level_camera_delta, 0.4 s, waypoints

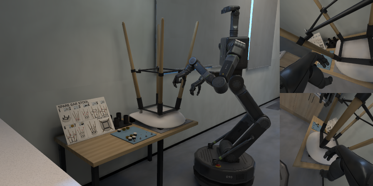R 516 480 2201, -12 99 -8, -92 -14 -38, 37, tips 15 21 125, 24 73 125, 6 73 126, -10 40 66, -21 39 59. L 319 350 1909, -2 100 0, 100 2 -9, 37, tips 15 -20 124, 24 -73 125, 7 -73 125, -10 -40 66, -22 -39 60. Base. Camera 1266, 0 21 98, 100 0 0

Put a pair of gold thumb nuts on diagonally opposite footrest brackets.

R500500500500499500500t500500500i499500500m500500500r500501499l500500499 L500500500500500500501t500500500i500500500m500500500r500500500l500500500 B522589453
